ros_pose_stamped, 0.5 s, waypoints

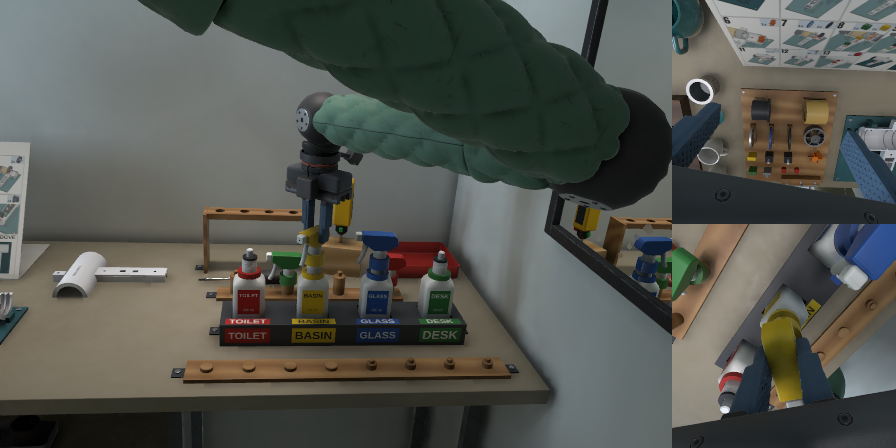R 691 -384 1005, 0 0 -100, -48 -88 0, 23. L 717 569 1107, 0 0 -100, 0 -100 0, 110. Base. Camera -257 -467 1383, 93 5 -35, 8 -99 7
right_pose: {position: {x: 0.6907, y: -0.3837, z: 1.0047}, orientation: {x: 0.969, y: -0.248, z: 0.002, w: 0.002}}
right_gripper: {position: 0.0228}
left_pose: {position: {x: 0.7167, y: 0.5692, z: 1.1070}, orientation: {x: 1.000, y: 0.000, z: -0.001, w: 0.001}}
left_gripper: {position: 0.1100}
base: {forward: 0.0000, left: 0.0000, turn_left: 0.000}

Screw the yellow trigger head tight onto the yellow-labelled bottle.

right_pose: {position: {x: 0.6904, y: -0.3833, z: 1.0041}, orientation: {x: 0.824, y: -0.566, z: 0.000, w: 0.002}}
right_gripper: {position: 0.0398}
left_pose: {position: {x: 0.7168, y: 0.5694, z: 1.1069}, orientation: {x: 1.000, y: 0.000, z: -0.002, w: 0.001}}
